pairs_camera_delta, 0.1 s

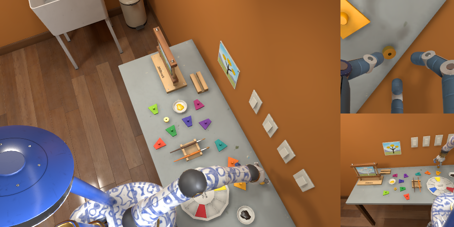R 444 316 1351, 43 25 87, 80 -56 -23, 46, tips 0 -31 146, 27 15 147, -27 15 147. Base. Camera 2285, -8 -43 -90

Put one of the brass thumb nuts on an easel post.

position x=+9 y=+16 z=+6 rotation rx=+0.3 ry=-0.5 rz=+4.1 grip=+1 thumb thumb_x=+0 thumb_y=+0 thumb_z=+0 index index_x=+0 index_y=+0 index_z=+0 middle middle_x=+0 middle_y=+0 middle_z=+1 | base forward=+0 left=+0 turn_left=+0.0
